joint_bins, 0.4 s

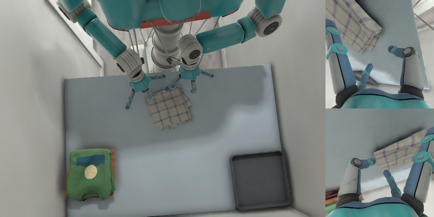R joints -16 13 -37 119 -3 -73 1, 272 -132 867, 39 19 -90, 74 52 43, 30, tips 0 -21 123, 99 0 106, 0 22 123, -99 0 106. L joints 14 13 -71 109 -6 -96 83, 262 48 875, 39 2 -92, -91 -14 -39, 53, tips 0 33 123, 97 0 108, 0 -33 123, -96 0 108. Torso joints 630. Base. Camera 482 -100 1932, -13 2 -99, 16 99 0

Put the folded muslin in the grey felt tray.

124 141 153 146 143 116 125 60 128 128 128 128 128 128 128 128 128 128 128 128 137 108 141 116 152 119 124 109 128 128 128 128 128 128 128 128 128 128 128 128 128 128 128 128
